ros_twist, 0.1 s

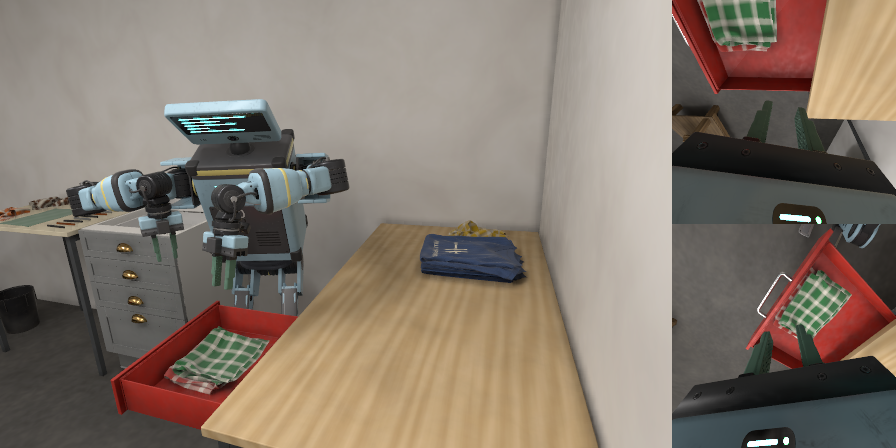R 443 -144 1035, 1 0 -100, -56 83 0, 33. L 622 85 1029, 23 -12 -97, 48 88 1, 33. Base. Camera 1537 460 1448, -95 -9 -29, -8 100 -5

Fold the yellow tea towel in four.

right_twist: {linear: {x: 0.000, y: 0.000, z: 0.000}, angular: {x: 0.00, y: 0.00, z: 0.00}}
right_gripper: {position: 0.033}
left_twist: {linear: {x: 0.000, y: 0.000, z: 0.000}, angular: {x: 0.00, y: 0.00, z: 0.00}}
left_gripper: {position: 0.033}
cmd_vel: {linear: {x: 0.028, y: 0.006}, angular: {z: 0.42}}
